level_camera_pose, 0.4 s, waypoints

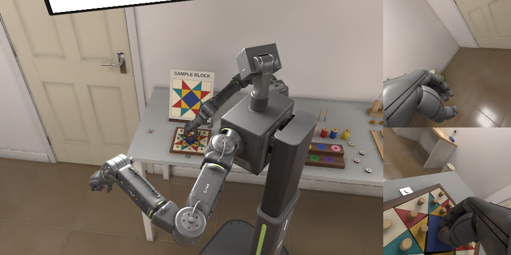R -14 1171 1285, 0 100 0, -99 0 -11, 5, tips 13 29 104, 19 46 105, 6 48 105, -8 35 49, -18 34 45. L -325 952 775, 0 100 0, 89 1 -45, 17, tips 13 -25 104, 20 -54 105, 5 -54 105, -8 -33 56, -18 -33 50. Base. Camera 1200, -1 65 76, 100 1 0
R497793571500600500401500489005t500500500i500500500m500500500r500500500l500500500 L419738444500600500589501455017t500500500i500500500m500500500r500500500l500500500 B500500500

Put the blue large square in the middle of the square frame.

R497793571500600500401500489009t500497500i500503500m500503501r500499501l500500501 Lt500501500i500499500m500501500r500499499l500499499
